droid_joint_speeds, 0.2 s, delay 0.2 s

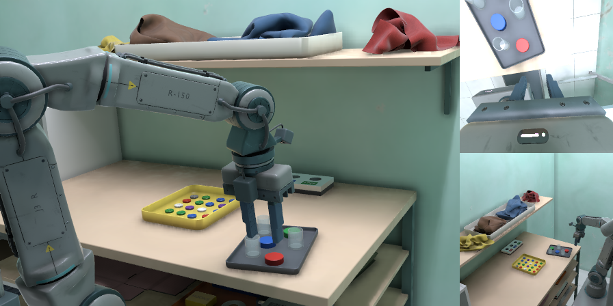R joints 3 -17 -32 122 -6 66 -26, 299 -205 98, 13 -2 -99, -10 -100 1, 41. Torso joints 281. Base. Camera -459 -610 451, 83 51 -24, 51 -86 -6

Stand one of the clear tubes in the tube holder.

[0.08, -0.06, 0.49, 0.35, -0.03, -0.80, 0.84, 0.63, 0.000, 0.000, 0.000, 0.00]
